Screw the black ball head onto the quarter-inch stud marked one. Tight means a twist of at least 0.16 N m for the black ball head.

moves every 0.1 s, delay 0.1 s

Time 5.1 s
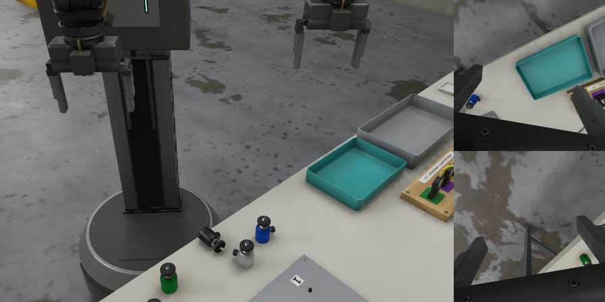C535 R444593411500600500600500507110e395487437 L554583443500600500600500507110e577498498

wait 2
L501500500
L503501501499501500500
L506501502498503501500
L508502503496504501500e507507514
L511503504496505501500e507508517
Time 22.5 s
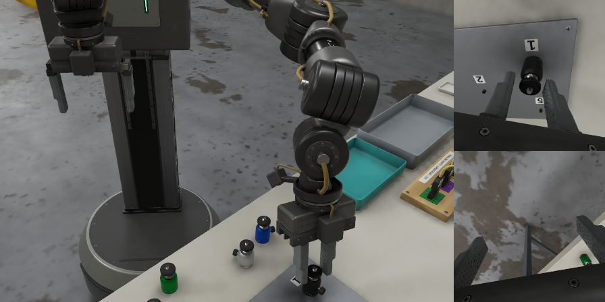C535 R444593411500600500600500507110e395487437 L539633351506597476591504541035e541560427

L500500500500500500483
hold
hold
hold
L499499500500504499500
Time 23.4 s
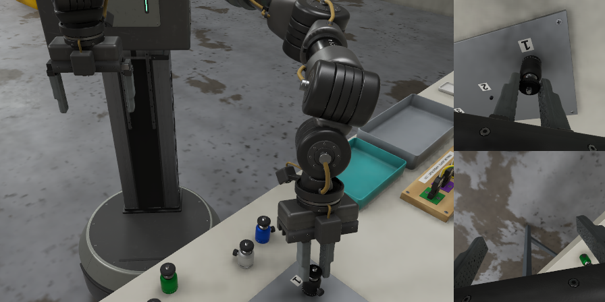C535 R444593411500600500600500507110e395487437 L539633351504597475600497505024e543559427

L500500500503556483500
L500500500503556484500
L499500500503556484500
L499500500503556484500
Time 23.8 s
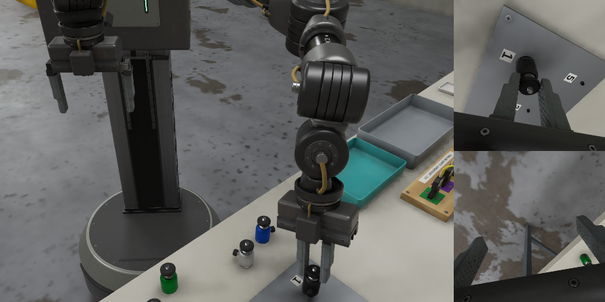C535 R444593411500600500600500507110e395487437 L539633351505597475572479434024e542556427

L499500500503556485500e500488499
L499500500503556485500
L499500500503556485500
L499500500503556485500
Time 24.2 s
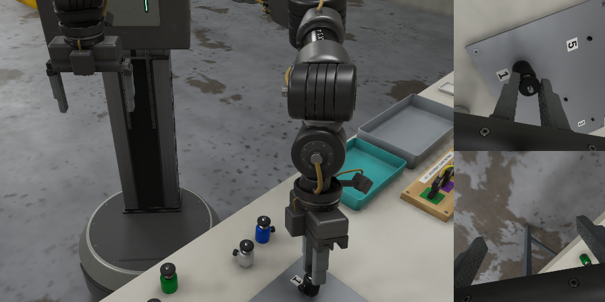C535 R444593411500600500600500507110e395487437 L539633351506597475501475403024e543551427

L499500500504556486500
L499499500505557485500
L499499500505557484500
L499499500504556484500
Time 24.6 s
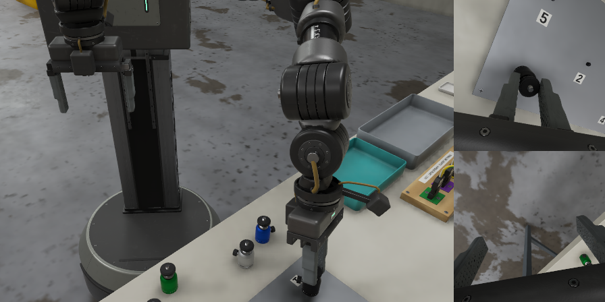C535 R444593411500600500600500507110e395487437 L539633351505597475422488438024e542548427

L499499500503556485500
L499498500503556485500
L499498500503556484500e497495499
L499498500503556484500e497498499
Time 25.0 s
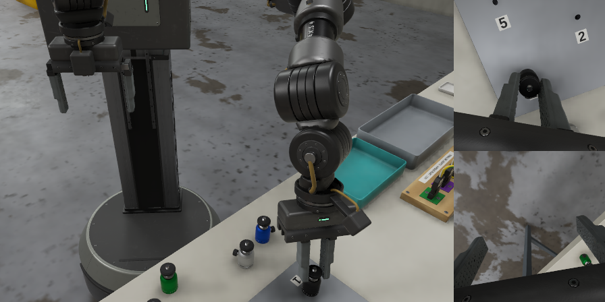C535 R444593411500600500600500507110e395487437 L539633351504597475400505501024e541544427

L499499500503556484500e500501500
L499499500503556484500e498499499
L499499500503556484500e499500499
L499499500503557484500
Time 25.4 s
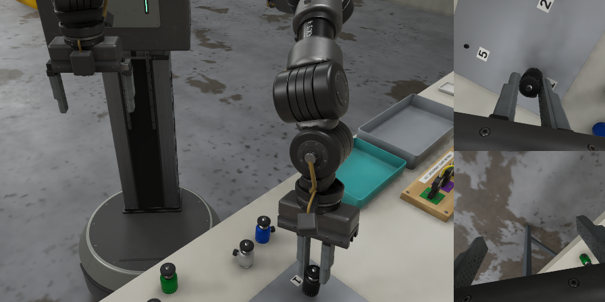C535 R444593411500600500600500507110e395487437 L539633351505597476432521570024e541544426

L499499500502556485500e502499501
L499499500502556485500
L499499500503556485500
L499499500503553486500
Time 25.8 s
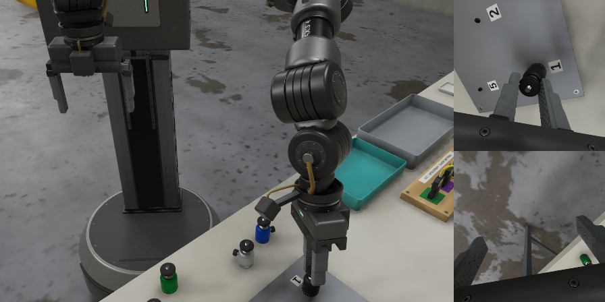C535 R444593411500600500600500507110e395487437 L539633351506597475505525597024e540542426

L499499501503535491500
L499499501502515496500
hold
hold
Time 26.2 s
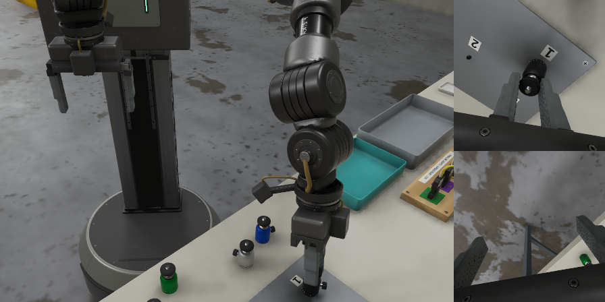C535 R444593411500600500600500507110e395487437 L539633351505596474546521587024e540540426

L499499501501499499512
hold
hold
hold
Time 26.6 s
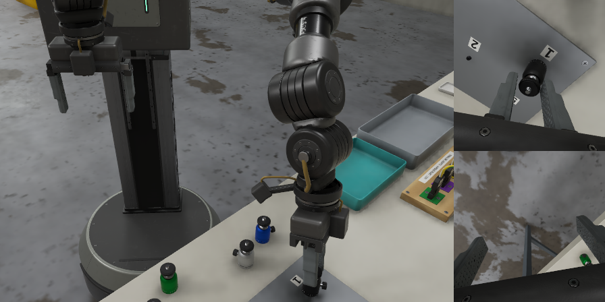C535 R444593411500600500600500507110e395487437 L539633351506597475545520587036e540540426

L501500500501496501500
L501500500499478506500
L500500500497457511500
L500500501496444514500
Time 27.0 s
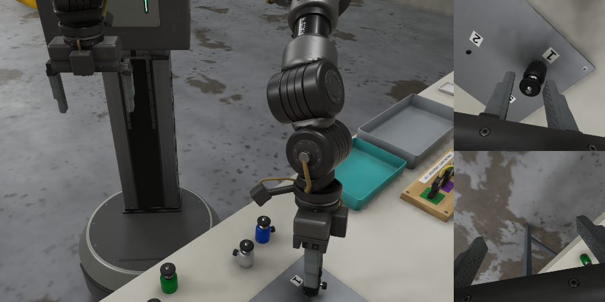C535 R444593411500600500600500507110e395487437 L539633351506597475518524595036e540542426

L500500500497441515500
L500500500497442515500
L500500500496442515500
L500500500496441515500
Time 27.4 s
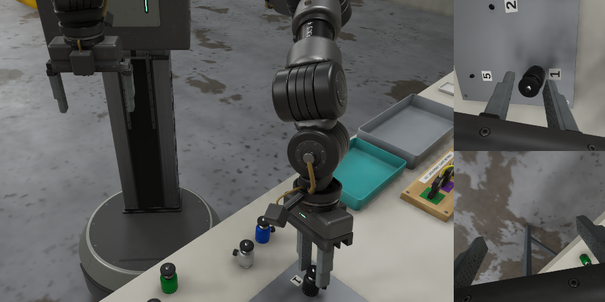C535 R444593411500600500600500507110e395487437 L539633351506597475439523576036e542547427

L501499500496442515500
L500500500496442515500
L500500500496442515500
L499500500497442515500
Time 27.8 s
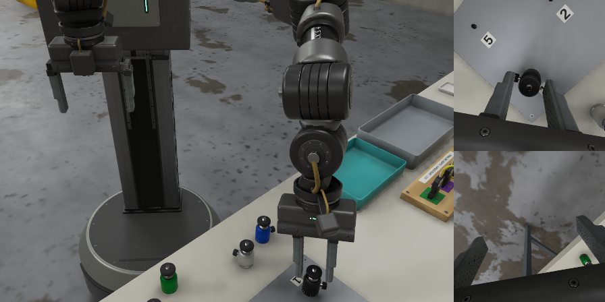C535 R444593411500600500600500507110e395487437 L539633351506596474400508506036e543552427

L500500500497442515500
L500500500496441515500
L500500501496441515500
L500500500496442515500
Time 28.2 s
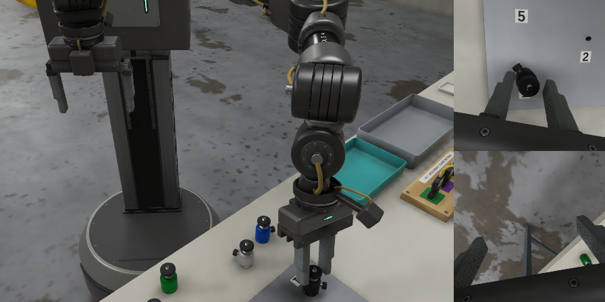C535 R444593411500600500600500507110e395487437 L539633351506597475435485426036e543556427

L500500500497442515500
L499500500497442515500
L499500500496441515500
L500500500496442515500
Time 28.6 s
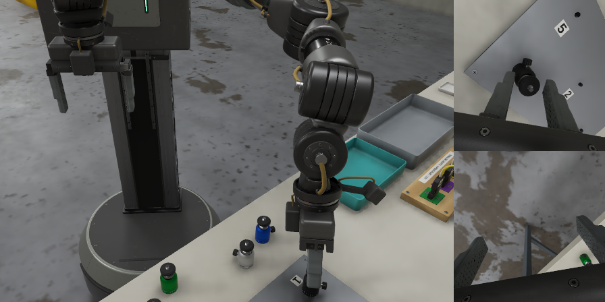C535 R444593411500600500600500507110e395487437 L539633351506597475502475403036e542560427

L500500501496442515500
L500499501497442515500
L499500500497442515500
L499500500496441515500
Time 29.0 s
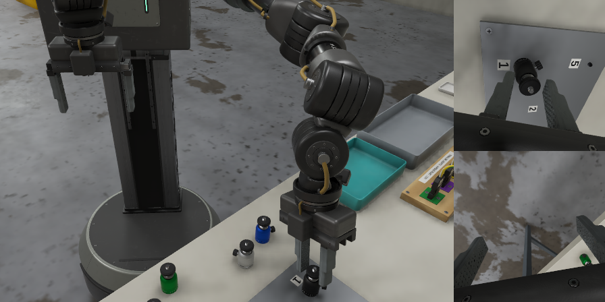C535 R444593411500600500600500507110e395487437 L539633351506597475581481445036e541563427

L500500500496441515500
L501500500496441515500
L500500500496442515500
L499500501496442515500
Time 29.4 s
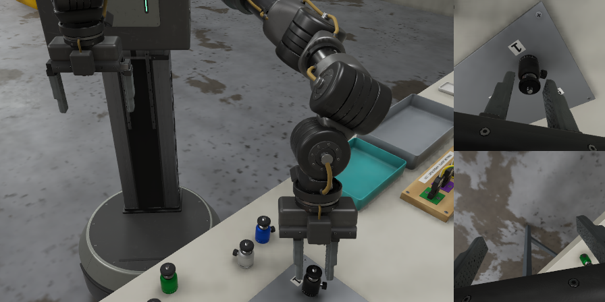C535 R444593411500600500600500507110e395487437 L539633351506597475597499523036e541566427

L500500500497446514500
L500499500498464510500
hold
hold
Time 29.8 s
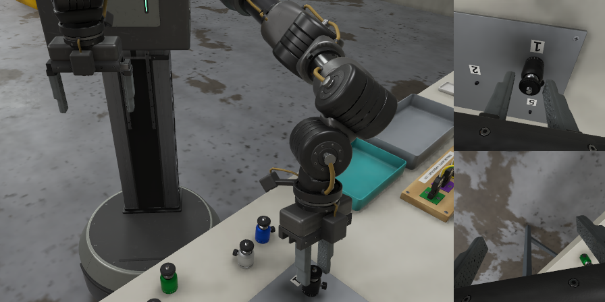C535 R444593411500600500600500507110e395487437 L539633351506597475579511561036e540568427

L500500500500500500482
hold
hold
hold
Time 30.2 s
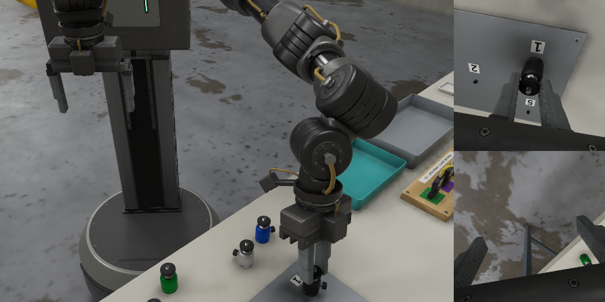C535 R444593411500600500600500507110e395487437 L539633351506597475579511561024e540568427

hold
L499500500500501500492
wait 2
L500500500501522494500
L500500500503544488500
L500500500504557485500
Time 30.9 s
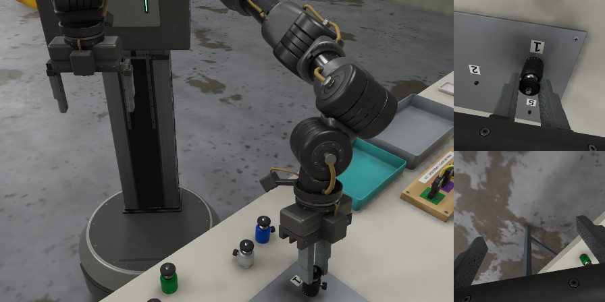C535 R444593411500600500600500507110e395487437 L539633351505597475589507545024e541567428

L500499500504558484500
L500499500503558483500
L499499500503559483500
L499499500503558483500e502491500
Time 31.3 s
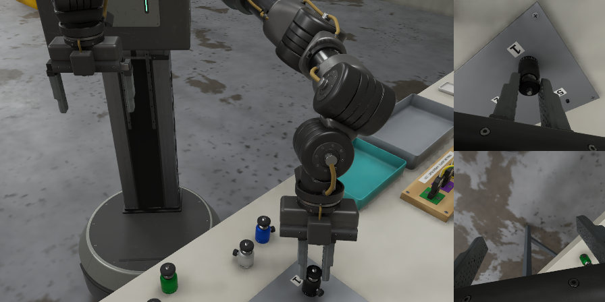C535 R444593411500600500600500507110e395487437 L539633351505597475594487468024e541564427

L499498500503558483500
L499498500502558484500
L499498500503558484500
L498499500503558484500
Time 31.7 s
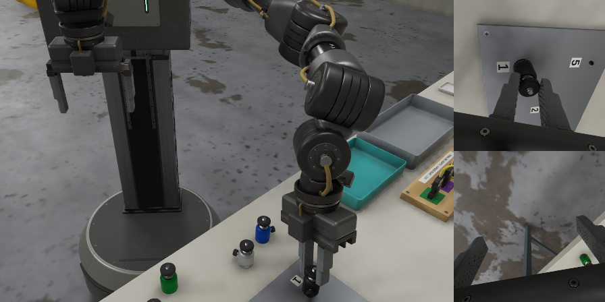C535 R444593411500600500600500507110e395487437 L540633351506597476528475407024e542561427

L498499500503558484500
L498499500503558485500
L498499501504559485500
L499499501504559485500
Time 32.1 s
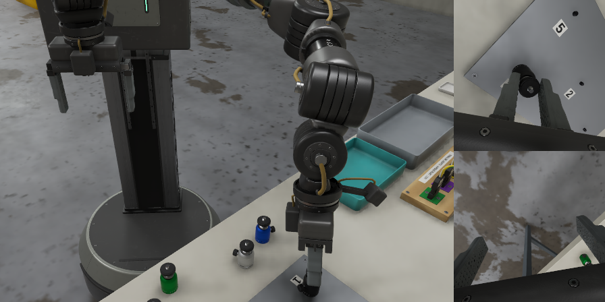C535 R444593411500600500600500507110e395487437 L539633351506596474458479412024e543558428

L499499501505558484500
L499499501505558484500
L499499501504558484500
L499499501504558484500
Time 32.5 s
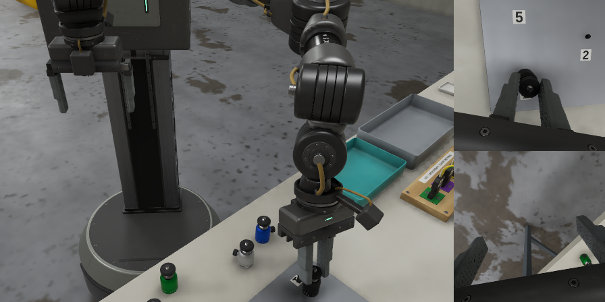C535 R444593411500600500600500507110e395487437 L539633351505597475405497470024e543555427

L499499501503558484500
L499499501503559483500e498485499
Re499501500 L499499501503559483500
L499499501503558483500
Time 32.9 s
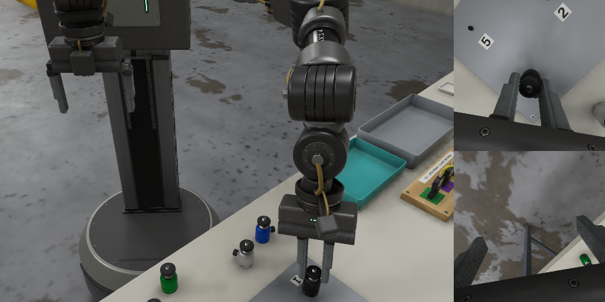C535 R444593411500600500600500507110e395486436 L539634351504597475414516548024e542550427

L499499501503558483500e497486499
L499499500503558484500
L499499500503559484500
L499499500503558485500
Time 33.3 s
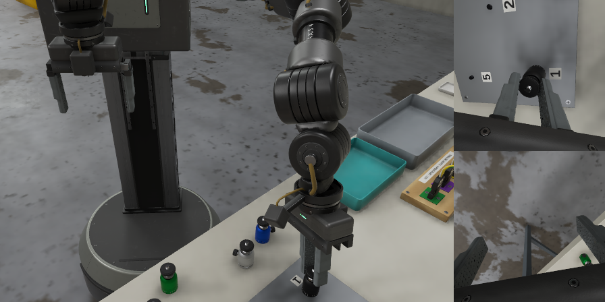C535 R444593411500600500600500507110e395488437 L539634351505597476479525594024e541545426

L499499500503555485500
L499499501502536490500
hold
L500499501501503499500
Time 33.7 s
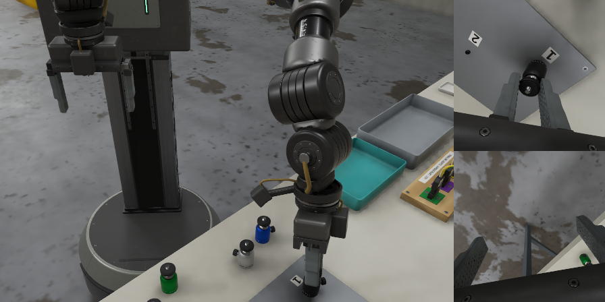C535 R444593411500600500600500507110e395488437 L539634351506596474541521589024e540541426

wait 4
L499499501
L499498501
hold
hold
L499498501501500500512
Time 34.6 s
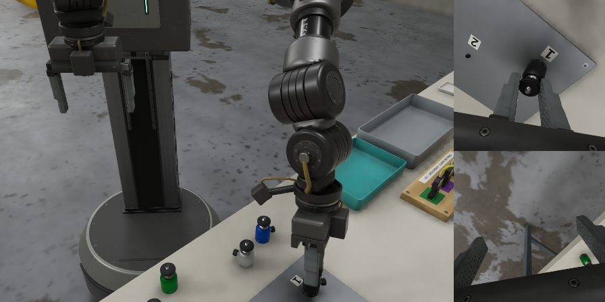C535 R444593411500600500600500507110e395488437 L539634351506596474542521588024e540541426

hold
hold
hold
L501500500500496500500
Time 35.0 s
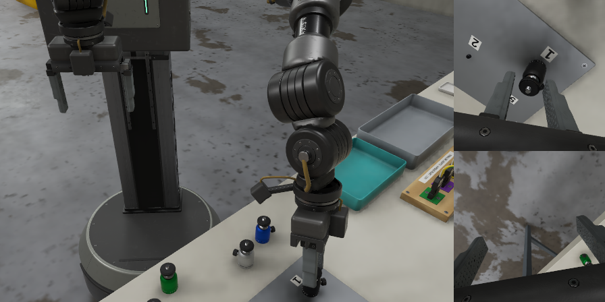C535 R444593411500600500600500507110e395488437 L539633351505597475542521588036e540541426

L501500500499477505500
L500500500498457511500
L500500501497445515500
L500500501496442515500
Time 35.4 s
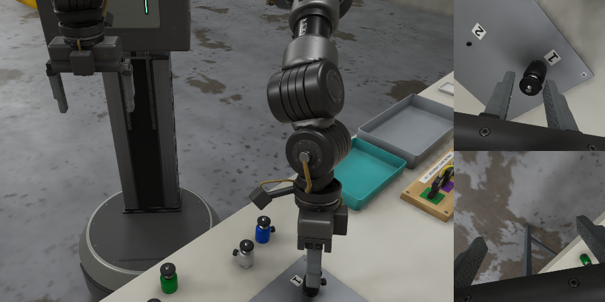C535 R444593411500600500600500507110e395488437 L539633351506597475504524597036e541544426

L500500500496441515500
L500500500496442515500
L500500500496442515500
L500500500497442515500
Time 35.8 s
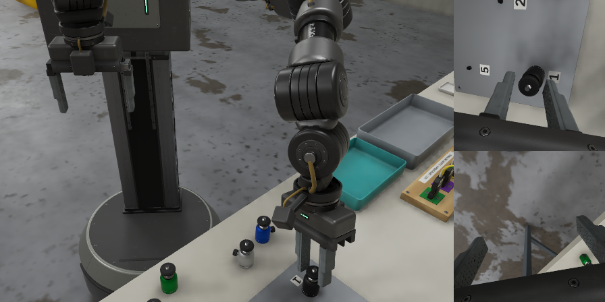C535 R444593411500600500600500507110e395488437 L539633351506597475429522567036e543549427

L500500501497441515500
L499500500496442515500
L500500501496442515500
L500500501496442515500
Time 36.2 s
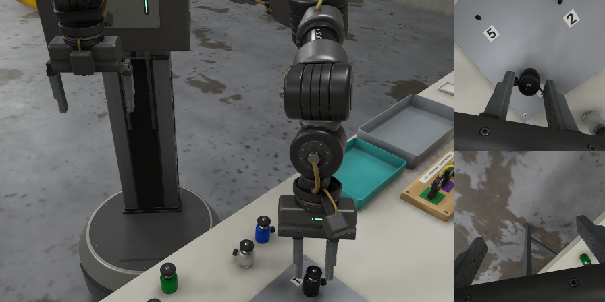C535 R444593411500600500600500507110e395488437 L539633351506597474400504493036e543554427

L500500500497442515500
L500500500497442515500
L499500500497442515500
L500500500496442514500
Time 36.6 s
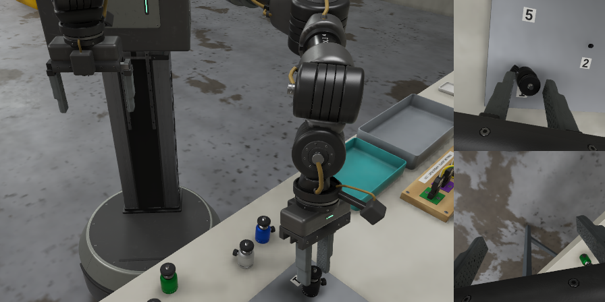C535 R444593411500600500600500507110e395488437 L539633351506597475437484424036e543558427

L500500500496443514500
L500500501496442515500
L500500500496442515500
L500500500497442515500
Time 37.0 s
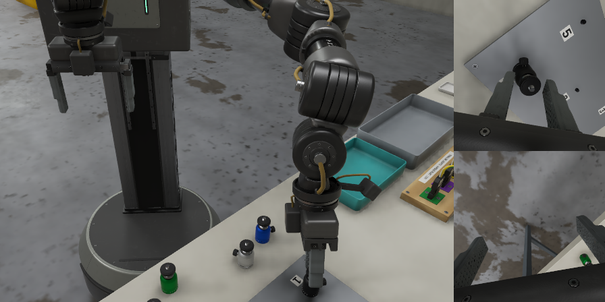C535 R444593411500600500600500507110e395488437 L539633351506597475514474405036e543561428

L499500500497442515500
L499500500496442515500
L500500500496442515500
L500499500496442515500
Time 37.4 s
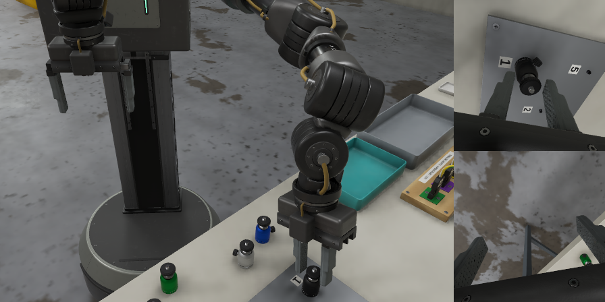C535 R444593411500600500600500507110e395488437 L539633351506597475588483455036e542564427

L499500501497442515500
L499500500496442515500
L500500500496442515500
L500500500497446514500
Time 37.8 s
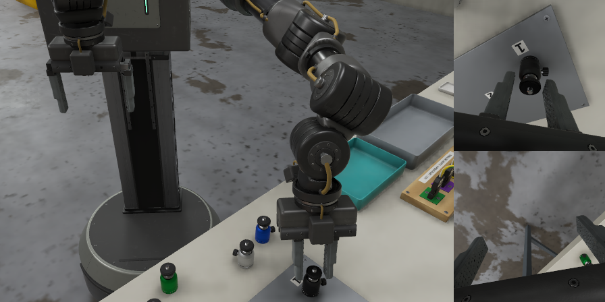C535 R444593411500600500600500507110e395488437 L539633351506597475597500524036e541567428

L500499500498464509500
L500500500499485504500
hold
L500500500500500500482
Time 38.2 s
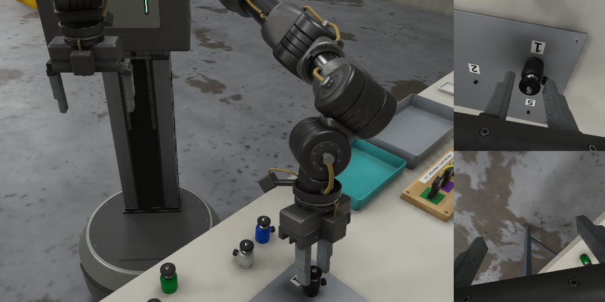C535 R444593411500600500600500507110e395488437 L539633351506597475578511562036e541568427

hold
hold
hold
hold
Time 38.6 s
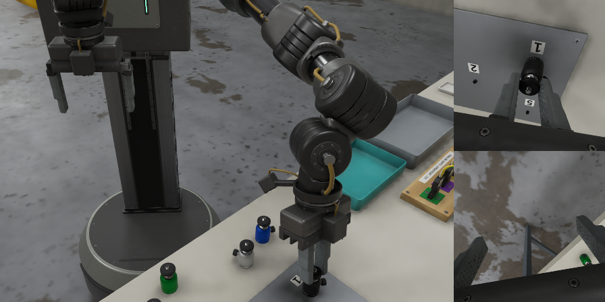C535 R444593411500600500600500507110e395488437 L539633351506597476578511561024e540568427

L499499500500501500492
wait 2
L500499500501522494500
L500499500502544488500e503492500
L500499500503557485500
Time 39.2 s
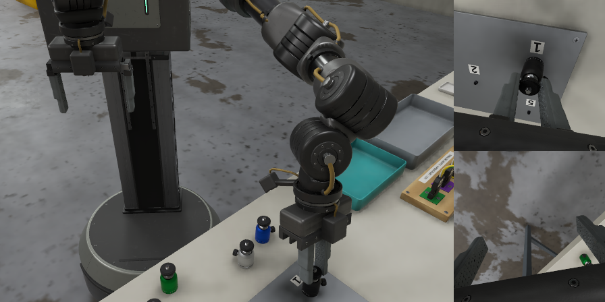C535 R444593411500600500600500507110e395488437 L539633351505597475589507546024e541567428

L500499500504558484500
L499499500504558483500
L499500500504558483500
L499500500503558483500
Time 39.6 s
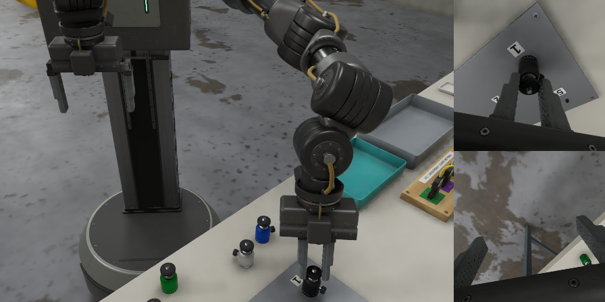C535 R444593411500600500600500507110e395487437 L539633351505597475594487468024e541563427

L499500500503558484500
L499499500503559484500
L499500500503558484500
L499500500503558484500
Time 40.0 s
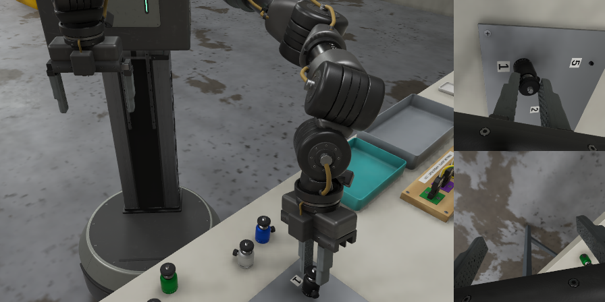C535 R444593411500600500600500507110e395487437 L539633351506597476529475407024e542561427

L498500500503558485500
L498500501504559485500
L498500501504558485500
L499500501504558485500
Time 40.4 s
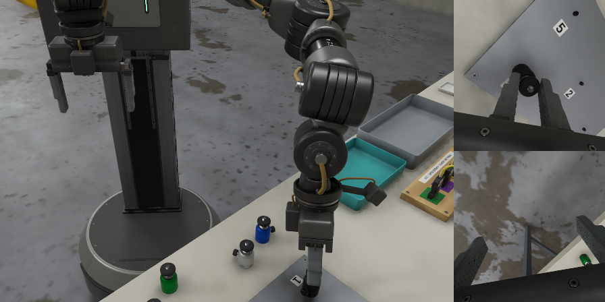C535 R444593411500600500600500507110e395487437 L539633351506596474449481416024e544558428

L499499501505558484500
L499499501505559484500
L499499501504558484500
L499499501503558484500
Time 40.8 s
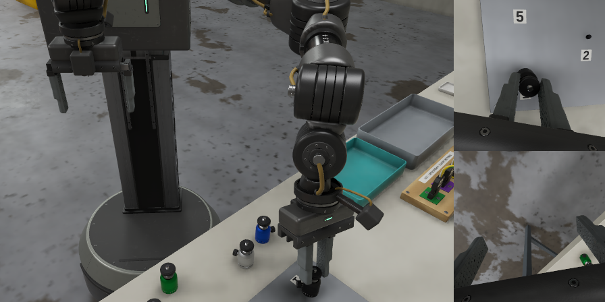C535 R444593411500600500600500507110e395487437 L539634351505597475402499479024e543555427

L499499501503558483500
L499499501504558483500
L499499501504558483500
L499498501503558484500e498485499
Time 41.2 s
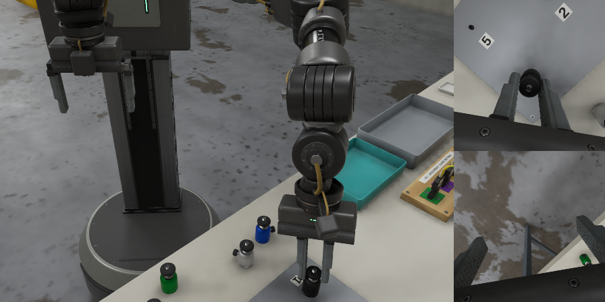C535 R444593411500600500600500507110e395487437 L539634351505597475413516547024e542551427

L499498501503558484500
L499498501503559484500
L499499501503559484500
L499499501503559484500
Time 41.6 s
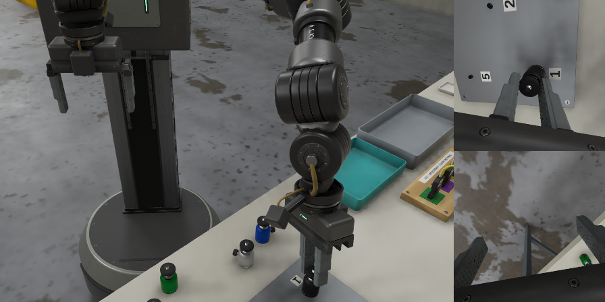C535 R444593411500600500600500507110e395487437 L539634351505597476488525596024e541545426

L499499501503554486500
L499499501503536491500
L499499501502515496500
hold
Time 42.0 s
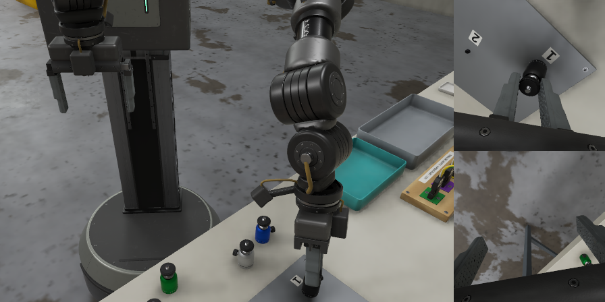C535 R444593411500600500600500507110e395487437 L539634351505597474540522589024e541542426

hold
L499499501501500499512
hold
hold
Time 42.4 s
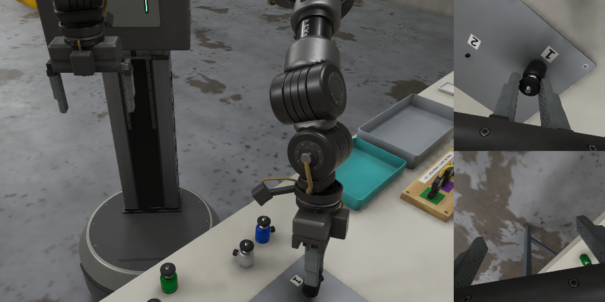C535 R444593411500600500600500507110e395487437 L539634351505597475541521589035e540542426

L500499501
L501500501500496501500
L501500500499479505500
L500500500498460510500
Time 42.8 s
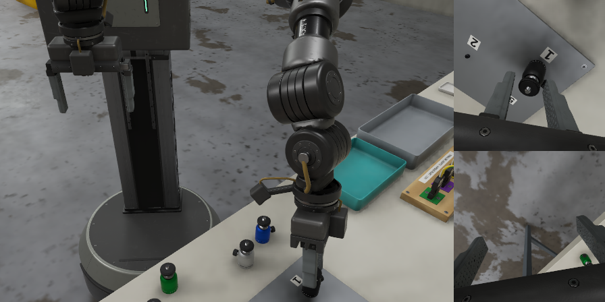C535 R444593411500600500600500507110e395487437 L539633351506597475537521590036e540542426

L499499500497448513500
L500499500496446514500
L500500500496445514500
L501500500496445514500
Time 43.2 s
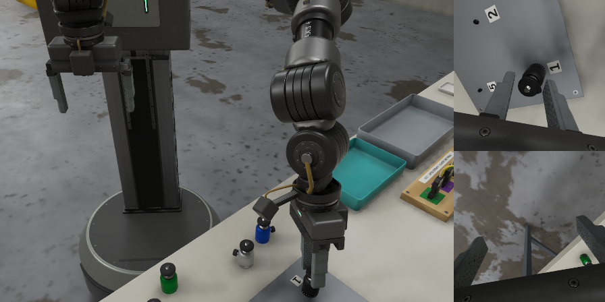C535 R444593411500600500600500507110e395487437 L539633351506597475458525587036e542547427

L500500500497446514500
L500500500497446514500
L500500500497446514500
L500500501496446514500
